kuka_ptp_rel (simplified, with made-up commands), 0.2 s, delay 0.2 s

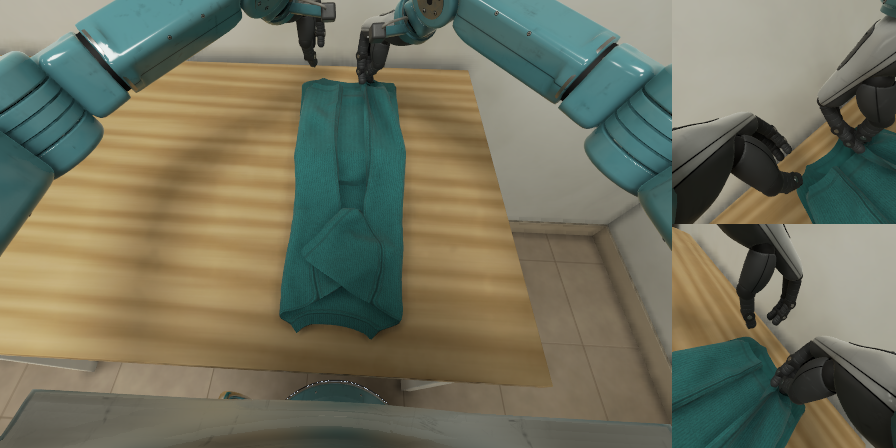R joints 90 13 -74 58 65 -55 25, 700 -31 906, 0 15 -99, 93 37 5, 0, tips 15 56 118, 23 50 124, 5 53 125. L joints 88 17 -69 68 43 -59 48, 726 69 944, 19 -14 -97, -97 11 -20, 30, tips 15 -24 125, 21 -69 125, 4 -69 125. Torso joints 230. Base. Camera 168 3 1267, 51 2 -86, 5 -100 0

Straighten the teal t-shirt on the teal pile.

R: PTP_REL {A1 -0.27, A2 -0.93, A3 0.15, A4 -1.79, A5 0.51, A6 0.44, A7 -1.48}
